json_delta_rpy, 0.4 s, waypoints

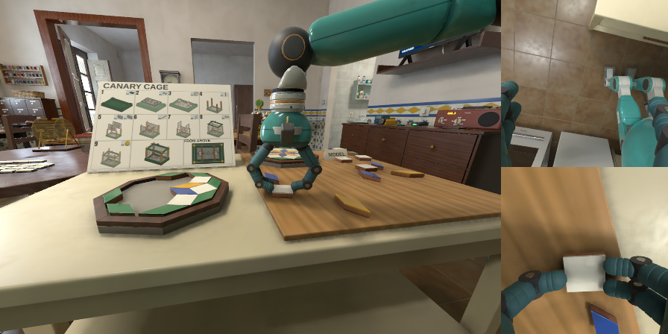R 471 -194 19, 0 1 -100, 42 91 1, 32, tips 0 -25 130, 12 24 131, -12 25 131. L 289 357 268, 0 0 -100, 0 -100 0, 126, tips 0 75 145, 12 -74 147, -12 -74 147. Base. Head -19 16. Camera 182 -30 158, 91 -31 -27, -32 -95 0

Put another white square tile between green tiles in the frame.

{"right": {"position": {"x": 0.1, "y": 0.2, "z": 6.5}, "rotation": {"roll": 0.2, "pitch": -0.2, "yaw": 0.1}, "grip": 0.13, "thumb": {"thumb_x": 0.0, "thumb_y": 2.7, "thumb_z": -1.9}, "index": {"index_x": 0.0, "index_y": -2.2, "index_z": -0.2}, "middle": {"middle_x": 0.0, "middle_y": -3.7, "middle_z": -1.2}}, "left": {"position": {"x": 0.1, "y": 0.0, "z": -0.1}, "rotation": {"roll": 0.2, "pitch": -0.1, "yaw": 0.0}}, "base": {"forward": 0.1, "left": 0.0, "turn_left": 0.0}, "head": {"pan": 0.2, "tilt": 0.0}}
